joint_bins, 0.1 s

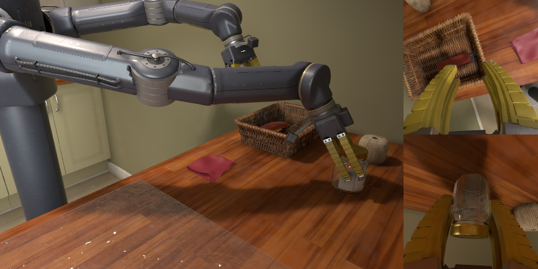R joints 75 20 -55 26 60 -74 -124, 908 -442 56, 46 -25 -85, 49 87 0, 65. L joints 99 2 -104 63 -99 65 -23, 748 -141 178, 29 -34 -90, -90 -41 -13, 46. Camera 458 -991 397, 14 92 -38, 99 -15 -1

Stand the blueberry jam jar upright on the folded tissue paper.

129 130 129 132 129 123 130 128 128 128 128 128 128 128 128 104
